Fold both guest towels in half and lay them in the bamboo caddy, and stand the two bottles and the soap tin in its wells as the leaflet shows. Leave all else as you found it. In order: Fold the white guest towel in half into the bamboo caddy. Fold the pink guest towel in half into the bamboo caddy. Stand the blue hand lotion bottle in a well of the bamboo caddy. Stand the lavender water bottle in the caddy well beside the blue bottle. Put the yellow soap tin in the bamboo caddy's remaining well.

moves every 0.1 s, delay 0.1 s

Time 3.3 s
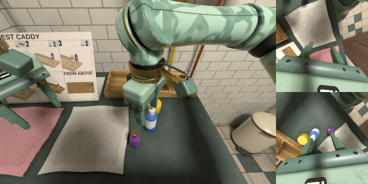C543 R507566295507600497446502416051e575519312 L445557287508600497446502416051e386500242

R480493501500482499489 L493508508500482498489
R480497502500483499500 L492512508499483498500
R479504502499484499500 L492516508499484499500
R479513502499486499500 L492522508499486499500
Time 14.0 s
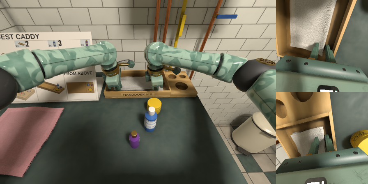C543 R523598355512597519503519402022e582543313 L479597355514597519501519402022e433532284

Re499472500
Re497476500
hold
hold
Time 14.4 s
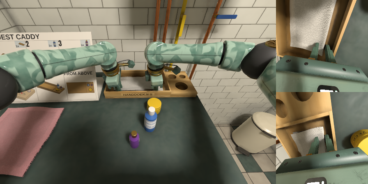C543 R523598356512597519503519402022e581534313 L479597355514597519501519402022e433532284

hold
hold
R501478497 L500478498
R500457495 L500457496
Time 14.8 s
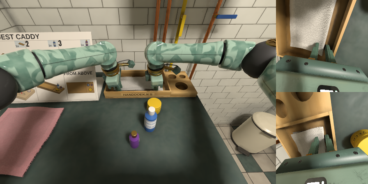C543 R523597355512598519503518402022e581534313 L479597354514597519501519402022e433532284

R498448493 L499449492
R495453490499500501504 L495453489499500501505e494470492
R484463481497500504500 L484463482497500502500
R473471471496500508506 L474471472496500504505
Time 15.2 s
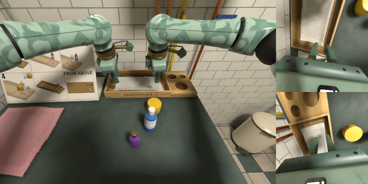C543 R522577352510598518502518402026e582523311 L478576351513597519501519402027e431520281

R465476464494499510500 L465477464495499505500
R462479462493499511508e492487498 L462480461494499506508
R460484462494500511500e489488499 L460483462493500506500
R459486463494500511500 L458486463494500506500
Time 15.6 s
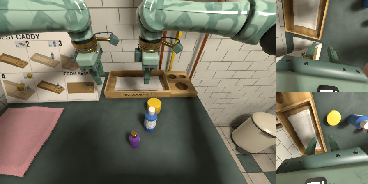C543 R507568337495599510501510401040e579517310 L463567336505599512501512401040e418509274

R458492467495499510500 L456493466495500505500
R456496471496499510500 L454498470495500505500
R455503474497500509500 L452505474496500505500
R454509477498500509500 L450509478497500505500
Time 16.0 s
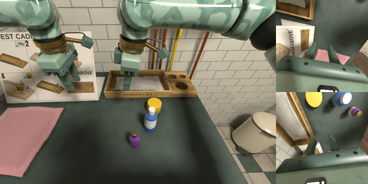C543 R486565322480598503501503400040e569515311 L441564322497600506500506400040e400504261

R452513480499500509500 L448514480498500505500
R452515482499500508500 L448516481498500505500
R452515483499500508500 L448517482498500504500
R452516483500501509500 L448516482499500504500
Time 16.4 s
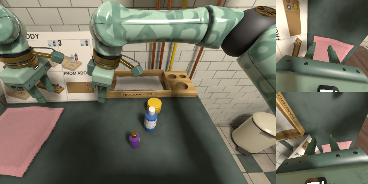C543 R468570315470595502500502400040e559519313 L422570315491600504499504400040e390507253

R452516483500501509500 L448516482499500505500
R452516482500500508500 L448516482499500505500
R452516483500500508500 L448516482499500504500
R452516483500500509500 L448516482498499504500
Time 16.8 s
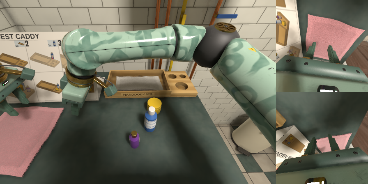C543 R448577307460591501500501400040e544526313 L399577307485599503499503400040e379513242

R452515483500500509500 L448516482498499505500
R452515483500501508500 L448516483499500505500
R452515482500501508500 L448516482499500505500
R456514484500500508500e468516484 L452514483499500504500
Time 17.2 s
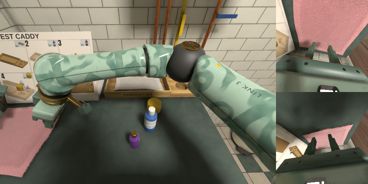C543 R427584300449586501499500400040e529534309 L376585300479598501499501400040e372521231

R473509490500500506500 L471508489500500503500
R491503497 L490502496
hold
hold
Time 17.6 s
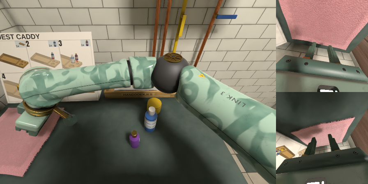C543 R417587296444583500499500400040e520539304 L366588297476597500499500400040e369525225

hold
R500500499
R494509499 L500508500500501500500
R483526498500501500500 L497523500
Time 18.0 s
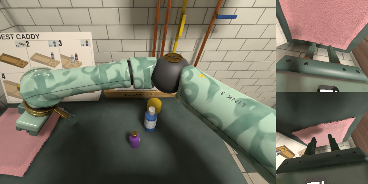C543 R417588297444583500499500400040e520539305 L366588297476597501499500400040e369525225

R477533499 L496531499
R480528499 L497526499
R489517500 L500516499
R496508500 L501507500
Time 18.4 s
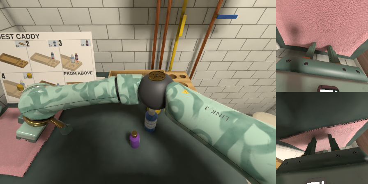C543 R409600296444583500498499400040e513547299 L365600297476597500499500400040e369529227

R498506500501500500490 L500504500500501500490
R499506500500500500490
R500506500500500499490 L499504500500500499490
R500506502500500499490 L498504500500500499490
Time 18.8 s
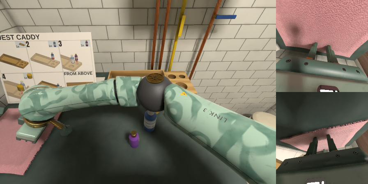C543 R408600296443582500499499400030e511548298 L364600297475597501498501400022e368530227

R501506502501500499490 L497503500499500500490
R502506502501501499490 L497504500499500500490
R502506502500501499490 L497504500500499500493
R501506503500500499493 L497504500500499500493
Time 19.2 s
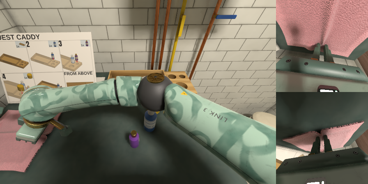C543 R408600296443582501498499400012e512548299 L364600297476597501498500400007e369530227

R501506503501500499494
hold
hold
R507483503 L503481500
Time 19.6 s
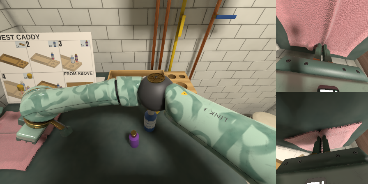C543 R408600296442582501498500400006e512548299 L364600297476597501498500400006e368530227

R513461504500500498490 L510459500500500500500
R518449503e515465512 L517449502501500500500e504477498
R523452504501500499500 L522451504501500500500
R528460508 L527459508502500499500
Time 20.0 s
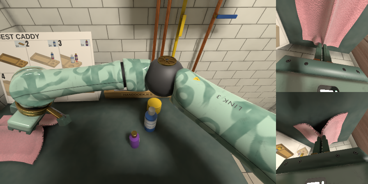C543 R414584297444583501498500400004e516539302 L369584298477597502498501400004e369525226

R533467512501499499500 L533467512503500499500
R540474516502499499500 L540473515504500498500
R546480518503499498500 L545478518505500497500
R549484520503499498500 L548481520506499497500
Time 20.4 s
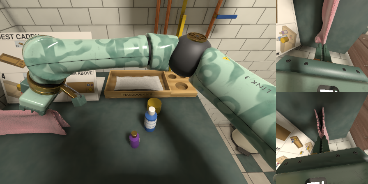C543 R430571303444583504499503400004e530529309 L385571303479598506498506400004e373516230

R550486521503499498500 L550484521506499497500
R551486521503499498500 L550484521506500497500
R551486521503499498500 L550484521506500497500
R551486522503499498500 L551484521506500497500
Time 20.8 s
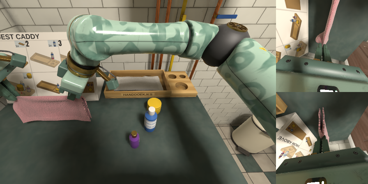C543 R451565312445583507500508400004e550526314 L406565312484598514499514401004e379509239

R551486522503499498500 L550484522506500497500
R550487522503499498500 L550485523507500496500
R550488523504499498500 L549487523507500496500
R548490526504500498500e542497491 L547489526508500497500
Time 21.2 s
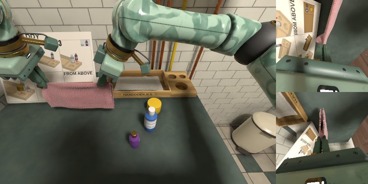C543 R472559321446584510502513401004e571525314 L427559321489597523501523403004e389504249

R547493529505500498500 L546491529509501498500
R546496532505500497500 L546494532510501497500
R545499535506500498500 L544497534511501497500
R544500537506500498500 L543499537511501498500
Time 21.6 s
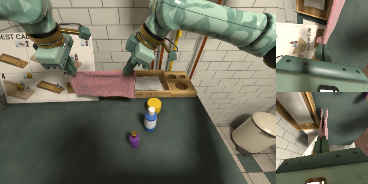C543 R492556334448584515503519402004e588526310 L447556334493594535501535406004e401501260

R543501538506501498500 L542500538512502498500
R543502538507501498500 L542500538512502497500
R542502538507501499500 L541500538512501497500
R537502541507501499500 L536501540512501498500
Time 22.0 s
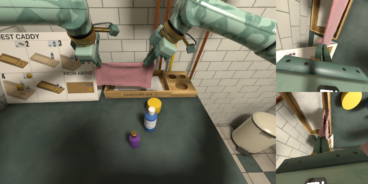C543 R510557351449583523503528404004e599530305 L466557350498587549501549413004e414505270

R531504544507501499500 L530502542512501499500
R520506548506501499500 L519504544512501499500
R511508551506501499500 L510506545512501500500
R504509554507501499500e474504514 L503508547511500500500
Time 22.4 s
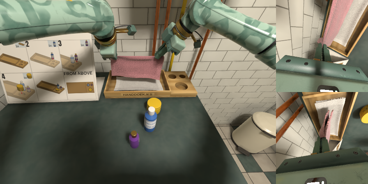C543 R521559370450581529503536407004e600534305 L477559369501579562501562421004e428512278

R500509552507501499500 L500508545511500500500
R499505533 L498504528
R499502512
L498496500502499501500
